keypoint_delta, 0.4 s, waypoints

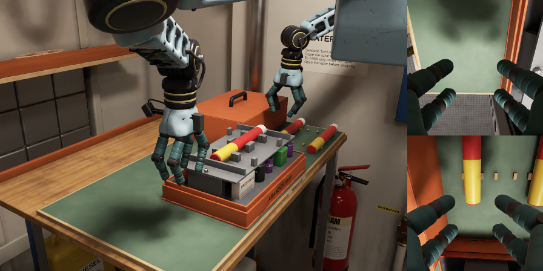R 251 352 1153, -7 100 4, 83 8 -56, 40, tips 19 -28 131, 19 28 131, -19 28 131, -19 -28 131. L -44 333 685, 0 100 0, 55 0 83, 44, tips 19 30 131, 19 -30 131, -19 -30 131, -19 30 131. Base. Camera 1382, 0 36 93, 100 1 0

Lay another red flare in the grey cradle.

R587563637486493513493502508t500501500i500500500m500500500r500500500 L500500500t500500500i500500500m500500500r500500500 B500500500
